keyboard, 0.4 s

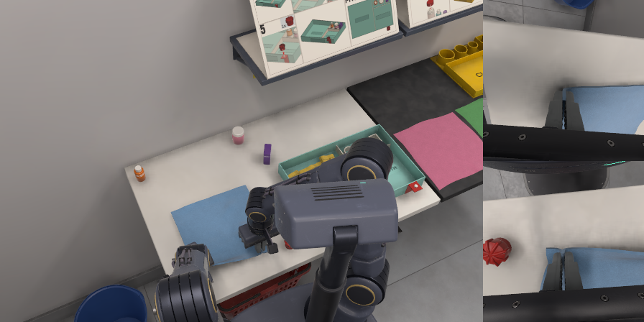R 23 1257 669, 0 100 0, -91 0 -42, 4. L -149 1249 598, -5 94 34, -43 -32 85, 3. Base. Camera 1274, -2 79 62, 100 2 0

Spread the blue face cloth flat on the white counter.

R> d4 f2 w2 z13 L> d1 s1 z15
